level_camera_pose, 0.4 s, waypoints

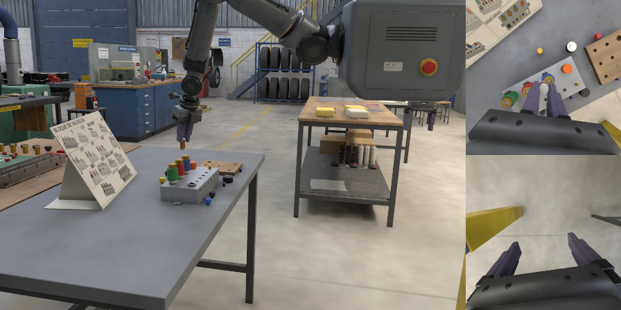R 800 280 1749, 0 100 0, -100 0 5, 94. L -175 289 1468, -19 96 22, 77 1 64, 19. Base. Camera 485, 0 23 97, 100 -2 0
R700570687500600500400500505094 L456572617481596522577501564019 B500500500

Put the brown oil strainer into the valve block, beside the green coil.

L466578591481596522577501564013
